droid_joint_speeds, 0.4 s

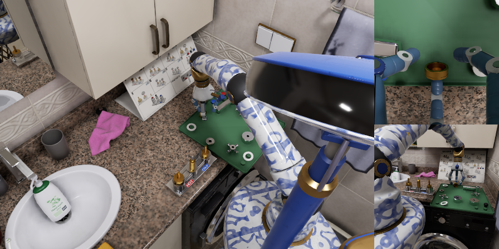R joints -20 54 -14 67 7 71 -87, 596 104 49, -15 -11 -98, -11 99 -10, 50, tips 0 -33 147, 29 16 147, -28 17 147. Torso joints 570. Base. Camera -260 428 1071, 61 -17 -77, -26 -97 1

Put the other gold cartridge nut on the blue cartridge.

[0.00, -0.09, 0.00, 0.15, -0.01, -0.06, -0.02, 0.65, 0.000, 0.000, 0.000, 0.000, 0.000, 0.000, 0.000, 0.000, 0.000, 0.000, 0.000, 0.000, 0.000]
